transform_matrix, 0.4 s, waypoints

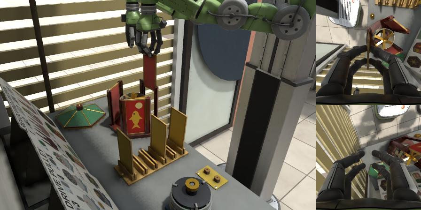R 417 -388 288, 0 1 -100, 11 99 0, 15, tips 18 -16 147, 18 16 147, -18 16 147, -18 -15 147. L 439 -173 308, -1 1 -100, 97 23 -1, 0, tips 18 7 146, 18 -8 146, -18 -8 146, -18 7 146. Base. Camera 841 677 610, -40 -77 -50, -89 46 1
right matrix: -0.994 0.109 -0.004 0.417 0.109 0.994 0.005 -0.388 0.004 0.005 -1.000 0.288; gripper: 0.015; thumb: 0.018 -0.016 0.147; index: 0.018 0.016 0.147; middle: -0.018 0.016 0.147; ring: -0.018 -0.015 0.147
left matrix: -0.230 0.973 -0.011 0.439 0.973 0.230 0.014 -0.173 0.016 -0.008 -1.000 0.308; gripper: 0.000; thumb: 0.018 0.007 0.146; index: 0.018 -0.008 0.146; middle: -0.018 -0.008 0.146; ring: -0.018 0.007 0.146
base: 0.000 0.000 0.000

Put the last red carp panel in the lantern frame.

right matrix: -0.994 0.110 -0.004 0.417 0.109 0.994 0.005 -0.388 0.005 0.005 -1.000 0.288; index: 0.018 0.015 0.147; middle: -0.018 0.017 0.146
left matrix: -0.231 0.973 -0.009 0.440 0.973 0.231 0.013 -0.173 0.014 -0.006 -1.000 0.235; thumb: 0.018 -0.015 0.133; index: 0.018 0.023 0.127; middle: -0.018 0.022 0.127; ring: -0.018 -0.023 0.127
